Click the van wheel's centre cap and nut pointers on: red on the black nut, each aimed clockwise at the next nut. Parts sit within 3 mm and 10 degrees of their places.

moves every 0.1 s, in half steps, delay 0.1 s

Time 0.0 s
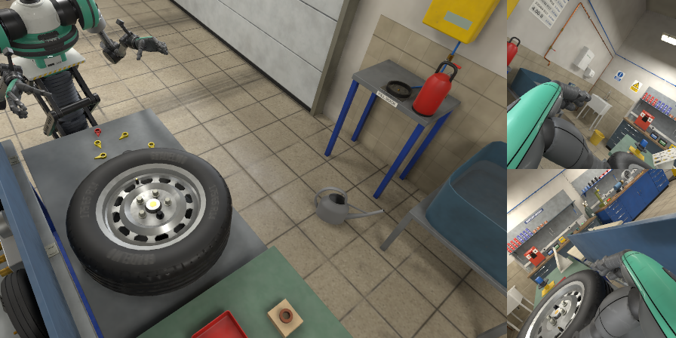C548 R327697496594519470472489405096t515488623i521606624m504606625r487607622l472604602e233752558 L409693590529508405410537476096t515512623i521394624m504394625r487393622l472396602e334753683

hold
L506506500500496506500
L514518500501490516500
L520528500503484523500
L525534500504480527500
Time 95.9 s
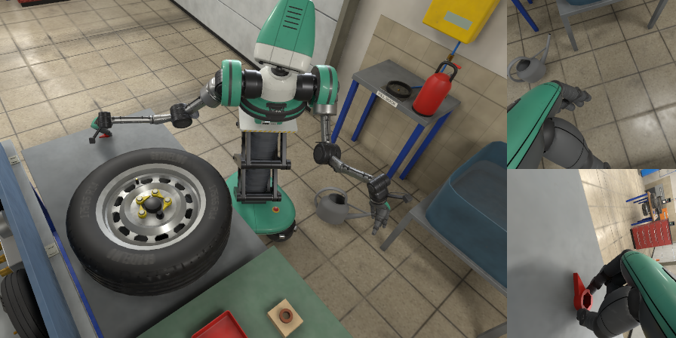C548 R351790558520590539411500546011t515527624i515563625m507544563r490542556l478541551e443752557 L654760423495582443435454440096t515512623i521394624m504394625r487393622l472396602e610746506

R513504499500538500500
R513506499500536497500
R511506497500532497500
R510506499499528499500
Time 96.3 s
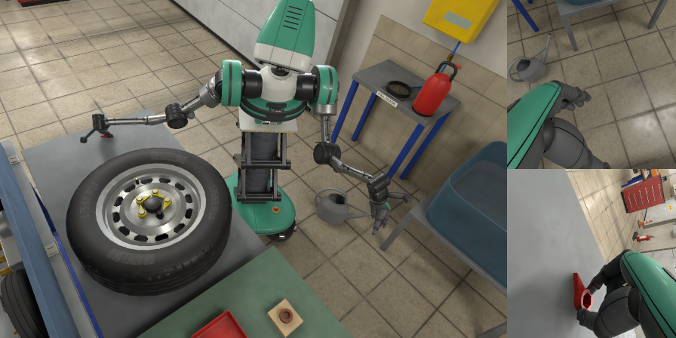C548 R354790558530590533427500568011t515527624i515562625m507544563r490542556l478541551e439747551 L654760423495582443435454440096t515512623i521394624m504394625r487393622l472396602e610746506

R508506500499524499500
R507508499499518499500
R506508500499510499500
R504508499499506499500
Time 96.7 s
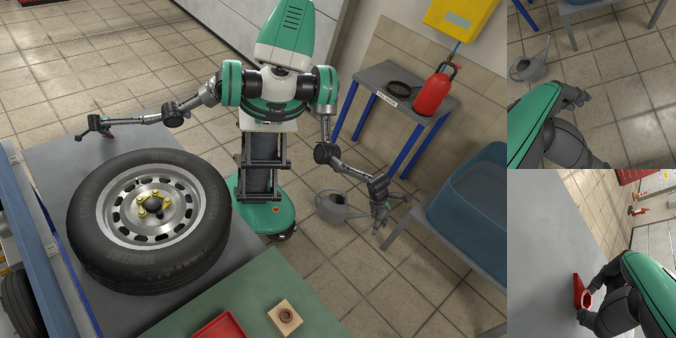C548 R355790557535590527440500580011t515527624i515562625m507544563r490542556l478541551e436743548 L654760423495582443435454440096t515512623i521394624m504394625r487393622l472396602e610746506

hold
R503508500
hold
Rt503523492i505476490m500501500r500501500
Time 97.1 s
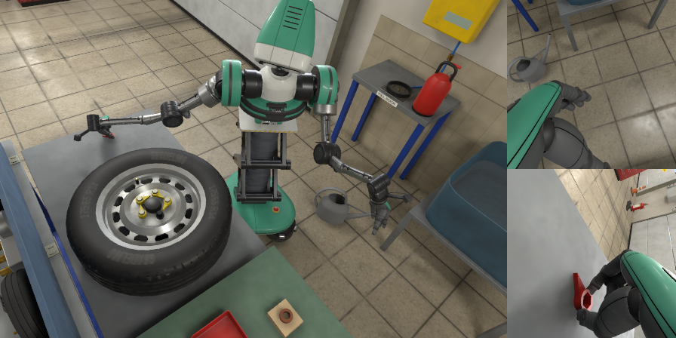C548 R355790557535590526442500581011t515527624i515562625m507544563r490542556l478541551e435743548 L654760423495582443435454440096t515512623i521394624m504394625r487393622l472396602e610746506

R503510500t501508498i501491498m500501500r500501500
Rt500499500i497501500m500499500r500499500
Ri491503500m500499500r500499500
R501512501t502500500i498503500
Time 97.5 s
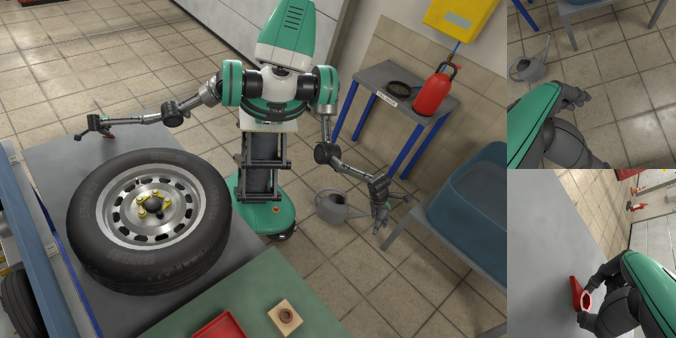C548 R355790557535590526442499581014t514524624i517562625m507544563r490542556l478541551e435743547 L654760423495582443435454440096t515512623i521394624m504394625r487393622l472396602e610746506

R503508503t501500499i499504500
R503504503t501497500i499509501m500500502r500500501l500499501
R501500501t500491500i498517501m500499506r500498503l501498503
R501494501t500487500i499524500r500499506l501498505
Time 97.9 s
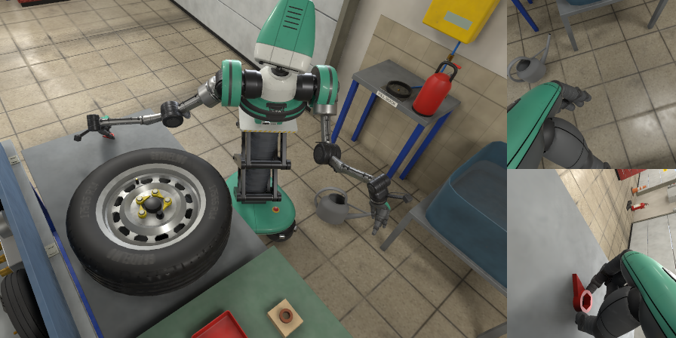C548 R356790557536590526442500581019t515521624i516566625m507544564r490542557l478541551e435743547 L654760423495582443435454440096t515512623i521394624m504394625r487393622l472396602e610746506

R500480503t500487500i500526498m500500506r500499504
R500470500500498500500t500492500i500511499m500500506r500500503
R501476499500490500500t500497500i500499500r500500502l500500502
R504490499500480500500i500494501r500500502
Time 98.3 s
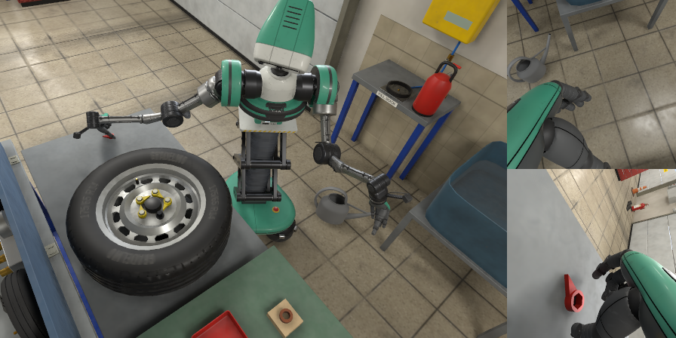C548 R356786557536590526441500580044t515508624i515591624m507543572r490540562l479539556e435743548 L654760423495582443435454440096t515512623i521394624m504394625r487393622l472396602e610746506

R503498500500472500500m500501501r500500502l500500502
R504500499500468500500r500500502
R506498500500464500500r500500502l500500502
R504496499499462501500r500500502
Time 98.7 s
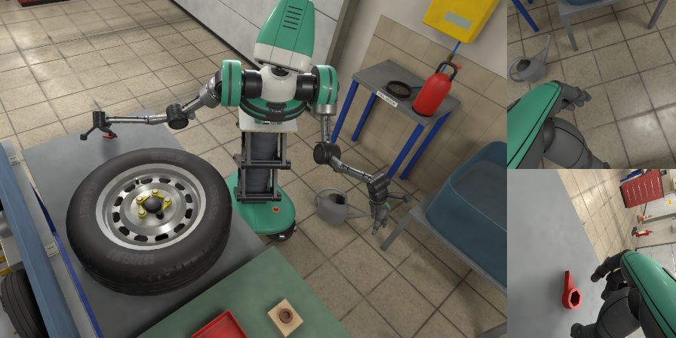C548 R356785557529590533425500566042t515508624i515586625m507544574r490540565l478539558e440749552 L654760423495582443435454440096t515512623i521394624m504394625r487393622l472396602e610746506

R504496499499462501500
R506498500499464501500
R506498500500464500500
R503498500500462500500
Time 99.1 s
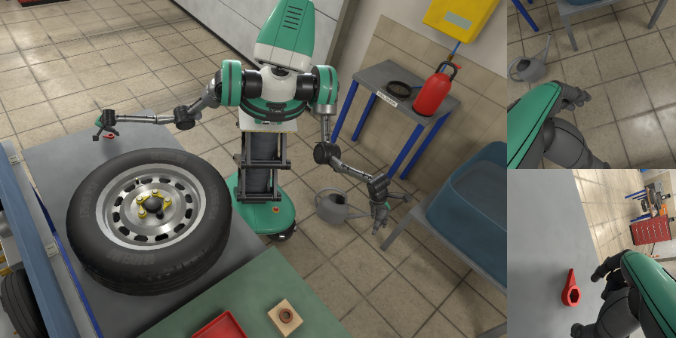C548 R357785557518590539409500542042t515508624i515586625m507544574r490540566l478539559e447756559 L654760423495582443435454440096t515512623i521394624m504394625r487393622l472396602e610746506

R503498500497462500500
R506498500497462500500e527510538
R506498500499462501500
R504498501499462501500
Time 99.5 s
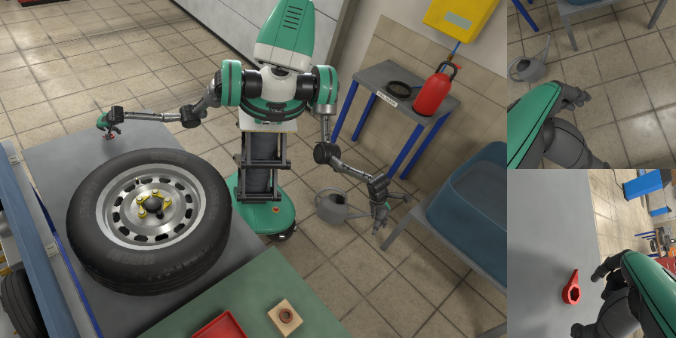C548 R357784556507590542401500515042t515508624i515586625m507544574r490540566l478539559e453759566 L654760423495582443435454440096t515512623i521394624m504394625r487393622l472396602e610746506

R504498501500464500500
R504498501500464500500
R504498501497462500500
R504496501497462500500
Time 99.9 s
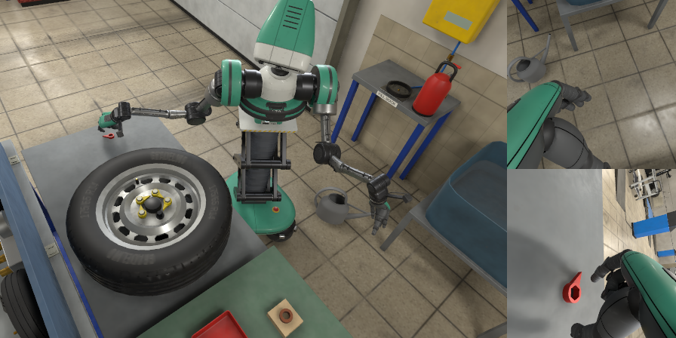C548 R358784557495590543401500487042t515508624i515586625m507544574r490540566l478539559e458760574 L654760423495582443435454440096t515512623i521394624m504394625r487393622l472396602e610746506

R504496501497462500500
R504498501500462500500
R504498501500464500500
R503498503497464500500
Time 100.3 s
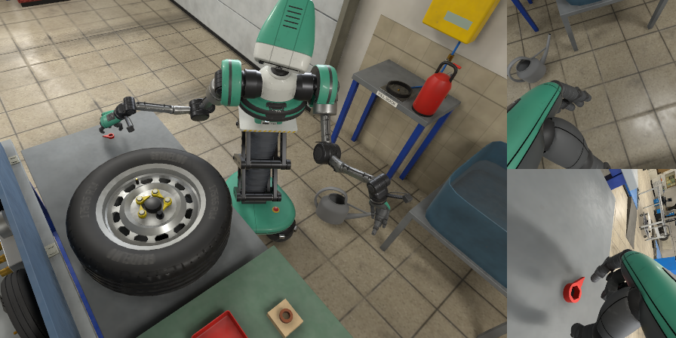C548 R358784557482591538410500457042t515508624i515586625m507544574r490540566l478539559e463759583 L654760423495582443435454440096t515512623i521394624m504394625r487393622l472396602e610746506

R503498503497462500500
R503496503499462499500
R504498504499462499500
R504498504499462499500
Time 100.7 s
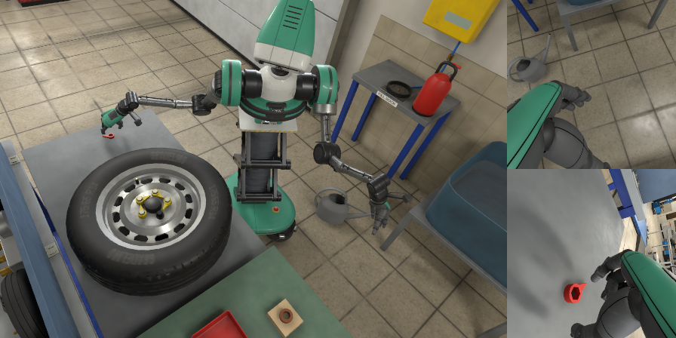C548 R359783557473591532423500436042t515508624i515586625m507544574r490540566l478539559e464757588 L654760423495582443435454440096t515512623i521394624m504394625r487393622l472396602e610746506

R503496503497462500500
R504496501497464500500
R503498503500466500500
R503498503500468500500
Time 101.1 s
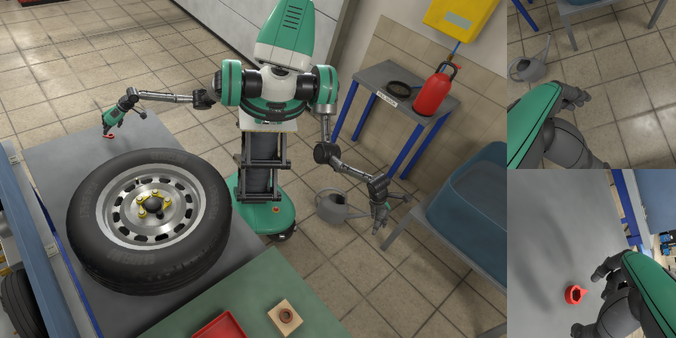C548 R359783557466591523444500417042t515508624i515586625m507544574r490540566l478539559e465753594 L654760423495582443435454440096t515512623i521394624m504394625r487393622l472396602e610746506

R501496501499474499500
R501496501499480499500
hold
hold
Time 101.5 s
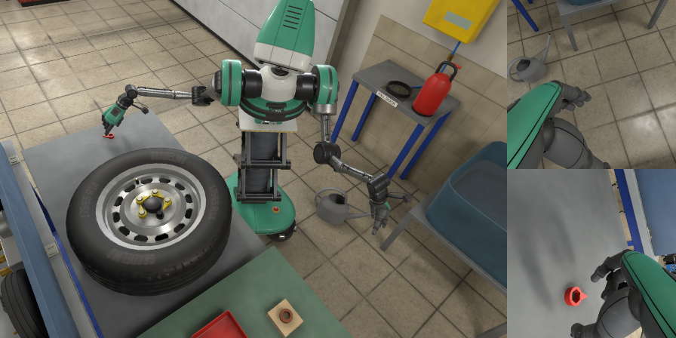C548 R360782557463591516460500409042t515508624i515586625m507544574r490540566l478539559e463750597 L654760423495582443435454440096t515512623i521394624m504394625r487393622l472396602e610746506

hold
hold
hold
R501502501
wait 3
